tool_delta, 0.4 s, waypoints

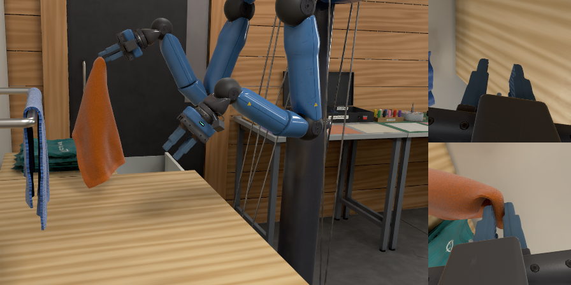R -369 118 1679, -84 45 -29, -43 -89 -14, 13. L -100 336 1296, -64 73 -22, 69 68 24, 29. Base. Camera 1384, 1 23 97, 100 -4 0

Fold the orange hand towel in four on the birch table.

R500500500500500500494 L500500500 B500500500
